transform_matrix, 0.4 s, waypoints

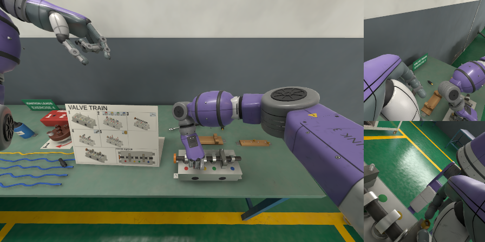R 373 -56 109, -5 -1 -100, -95 -31 5, 9, tips 17 30 106, 18 64 107, 6 43 74, -10 40 66. L 462 224 488, -41 -49 -77, -77 64 0, 25, tips 15 -19 125, 15 -75 125, 6 -43 74, -10 -40 66. Base. Head 0 42. Camera 117 0 575, 74 0 -67, 0 -100 0
right matrix: 0.306 -0.951 -0.050 0.373 -0.952 -0.306 -0.009 -0.056 -0.006 0.050 -0.999 0.109; gripper: 0.009; thumb: 0.017 0.030 0.106; index: 0.018 0.064 0.107; middle: 0.006 0.043 0.074; ring: -0.010 0.040 0.066
left matrix: -0.495 -0.769 -0.406 0.462 -0.595 0.640 -0.486 0.224 0.633 0.001 -0.774 0.488; gripper: 0.025; thumb: 0.015 -0.019 0.125; index: 0.015 -0.075 0.125; middle: 0.006 -0.043 0.074; ring: -0.010 -0.040 0.066
base: 0.000 0.000 0.000
head: -0.001 0.739

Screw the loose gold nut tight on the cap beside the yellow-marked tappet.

right matrix: 0.495 -0.868 -0.043 0.373 -0.869 -0.495 -0.026 -0.056 0.001 0.050 -0.999 0.109; middle: 0.006 0.043 0.073
left matrix: -0.493 -0.769 -0.408 0.461 -0.593 0.640 -0.488 0.224 0.636 0.002 -0.771 0.487; middle: 0.006 -0.043 0.075
head: -0.013 0.724
